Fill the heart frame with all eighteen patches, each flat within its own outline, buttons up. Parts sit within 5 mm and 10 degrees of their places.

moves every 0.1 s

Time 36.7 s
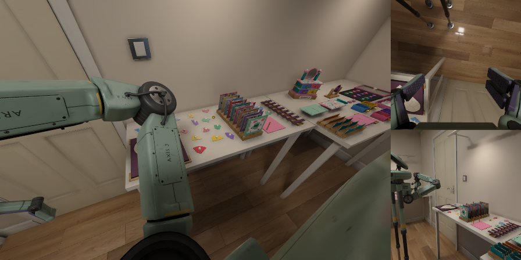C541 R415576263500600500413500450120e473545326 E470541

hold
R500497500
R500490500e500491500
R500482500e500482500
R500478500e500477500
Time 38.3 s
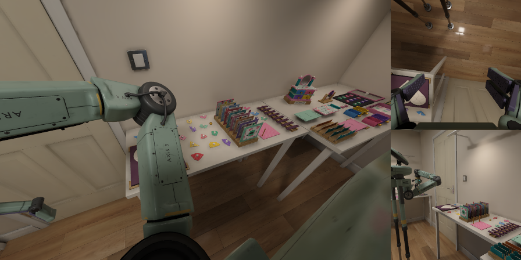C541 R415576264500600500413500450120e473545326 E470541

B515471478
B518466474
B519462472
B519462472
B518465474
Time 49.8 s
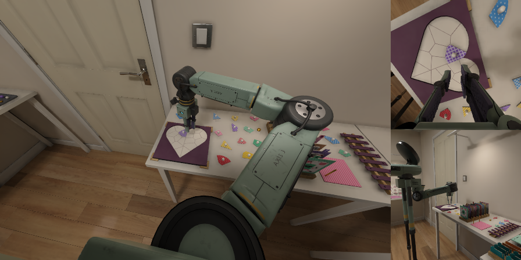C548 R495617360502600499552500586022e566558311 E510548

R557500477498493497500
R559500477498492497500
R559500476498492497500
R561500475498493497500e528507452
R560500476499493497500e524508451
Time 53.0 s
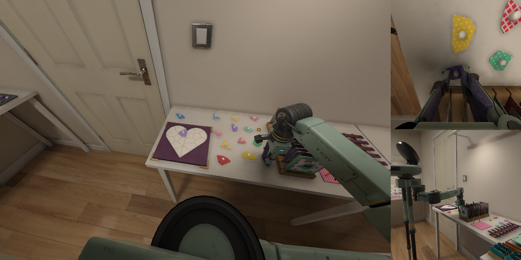C548 R581629325510599499517500599021e593571237 E510548

R500500500
hold
hold
hold
R499499500500501500496
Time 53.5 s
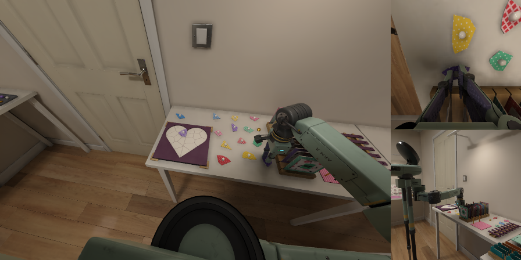C548 R581629325510599499517500599010e593571237 E510548

R497494501500504500500
R493487504500508500500
R485476509500519500500
R476470513500530500500
R469476516500538500500e499484532
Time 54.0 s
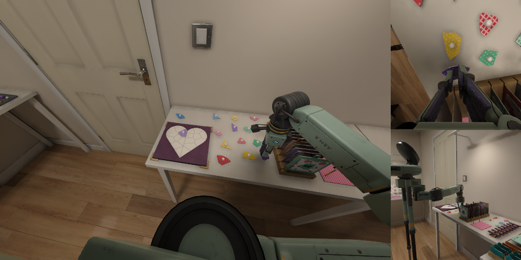C548 R575620329510599496543499590010e593565244 E510548

R467489517500540501500
R466496518500542501500
R466499518500542500500
R465500518500543500500
R466500518500543501500
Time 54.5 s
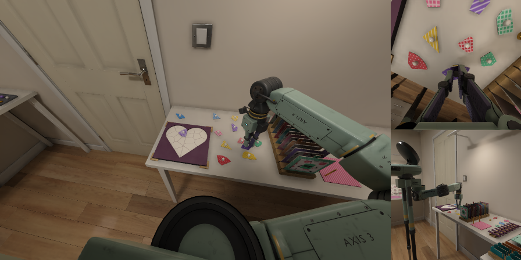C548 R558617337505599491591499542010e591559262 E510548

R466500518501543501500
R466500519501542500500
R466500519500542500500
R466500518500543500500
R466500518501543500500
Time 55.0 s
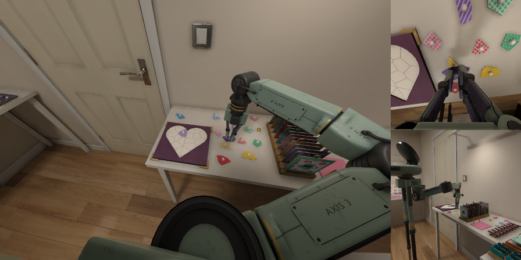C548 R538617348496599490591499459010e586554276 E510548

R466500519501543500500
R466500519501543501500
R466500519501543501500e487490521
R466500518500543500500e490502523
R468500517500540500500e490505523
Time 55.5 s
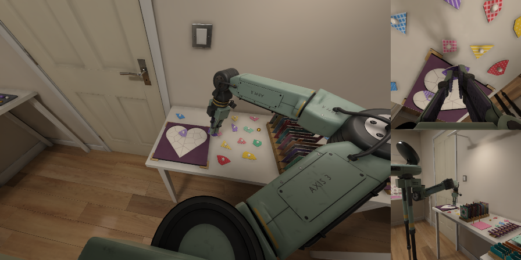C548 R520617358491600496535500406010e579549288 E510548

R474501514500533500500
R481503511501524500500
R490510506501513501500
R497517502500505501500
R500516500
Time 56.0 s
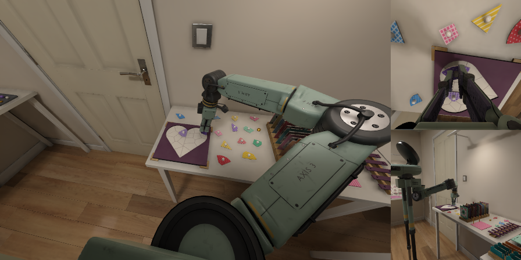C548 R511621363490599500498500400010e576549294 E510548

R500510500
R500505500
hold
hold
hold
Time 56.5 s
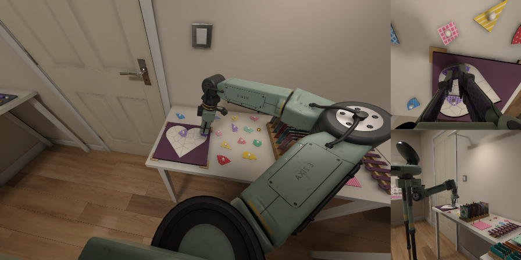C548 R511624363490599500498500400010e576551295 E510548

R500502500500497500500
R500504500500494500500
R500506500500495500500
R500506500
R501505500
